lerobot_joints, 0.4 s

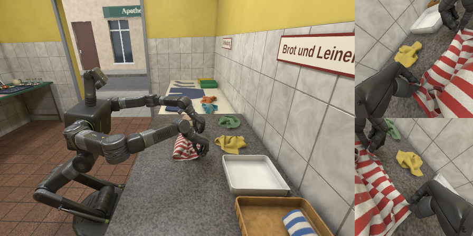R joints 110 40 -96 74 -97 55 -158, 695 -221 43, 5 1 -100, 96 27 5, 0, tips 15 36 124, 22 47 125, 6 48 126, -12 47 122, -28 49 109. L joints 103 10 -82 53 76 -59 16, 719 6 41, 4 -2 -100, -88 48 -5, 0, tips 14 -40 124, 22 -49 125, 8 -49 125, -12 -47 122, -28 -49 109. Torso joints 170. Base. Camera 564 -1005 604, 1 91 -41, 100 -3 -3
{"right_j1.pos": 110.0, "right_j2.pos": 39.7, "right_j3.pos": -95.7, "right_j4.pos": 73.6, "right_j5.pos": -97.2, "right_j6.pos": 54.7, "right_j7.pos": -157.9, "right_grip.pos": 0, "right_thumb_x.pos": 14.6, "right_thumb_y.pos": 35.5, "right_thumb_z.pos": 123.8, "right_index_x.pos": 21.8, "right_index_y.pos": 47.2, "right_index_z.pos": 124.7, "right_middle_x.pos": 5.9, "right_middle_y.pos": 47.9, "right_middle_z.pos": 126.0, "right_ring_x.pos": -12.5, "right_ring_y.pos": 47.5, "right_ring_z.pos": 122.0, "right_little_x.pos": -27.9, "right_little_y.pos": 48.6, "right_little_z.pos": 109.4, "left_j1.pos": 102.5, "left_j2.pos": 10.3, "left_j3.pos": -82.1, "left_j4.pos": 52.8, "left_j5.pos": 76.1, "left_j6.pos": -59.0, "left_j7.pos": 16.1, "left_grip.pos": 0, "left_thumb_x.pos": 13.8, "left_thumb_y.pos": -40.3, "left_thumb_z.pos": 124.0, "left_index_x.pos": 21.9, "left_index_y.pos": -49.2, "left_index_z.pos": 125.3, "left_middle_x.pos": 8.1, "left_middle_y.pos": -49.4, "left_middle_z.pos": 125.4, "left_ring_x.pos": -12.5, "left_ring_y.pos": -46.8, "left_ring_z.pos": 121.8, "left_little_x.pos": -27.6, "left_little_y.pos": -48.5, "left_little_z.pos": 109.4, "t1.pos": 169.5, "forward.pos": 0.0, "left.pos": 0.0, "turn_left.pos": 0.0}

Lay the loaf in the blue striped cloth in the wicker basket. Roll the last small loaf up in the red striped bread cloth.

{"right_j1.pos": 108.4, "right_j2.pos": 34.3, "right_j3.pos": -95.1, "right_j4.pos": 65.5, "right_j5.pos": -96.8, "right_j6.pos": 53.1, "right_j7.pos": -160.2, "right_grip.pos": 0, "right_thumb_x.pos": 19.5, "right_thumb_y.pos": 69.4, "right_thumb_z.pos": 107.1, "right_index_x.pos": 18.0, "right_index_y.pos": 28.2, "right_index_z.pos": 114.6, "right_middle_x.pos": 4.8, "right_middle_y.pos": 36.5, "right_middle_z.pos": 119.5, "right_ring_x.pos": -12.5, "right_ring_y.pos": 47.4, "right_ring_z.pos": 122.0, "right_little_x.pos": -27.8, "right_little_y.pos": 48.5, "right_little_z.pos": 109.4, "left_j1.pos": 101.7, "left_j2.pos": 12.5, "left_j3.pos": -81.1, "left_j4.pos": 53.7, "left_j5.pos": 76.7, "left_j6.pos": -58.0, "left_j7.pos": 13.1, "left_grip.pos": 0, "left_thumb_x.pos": 19.9, "left_thumb_y.pos": -74.2, "left_thumb_z.pos": 105.7, "left_index_x.pos": 18.8, "left_index_y.pos": -28.4, "left_index_z.pos": 114.6, "left_middle_x.pos": 5.2, "left_middle_y.pos": -38.9, "left_middle_z.pos": 119.8, "left_ring_x.pos": -12.5, "left_ring_y.pos": -46.7, "left_ring_z.pos": 121.8, "left_little_x.pos": -27.6, "left_little_y.pos": -48.5, "left_little_z.pos": 109.4, "t1.pos": 169.6, "forward.pos": -0.1, "left.pos": -0.1, "turn_left.pos": 0.0}
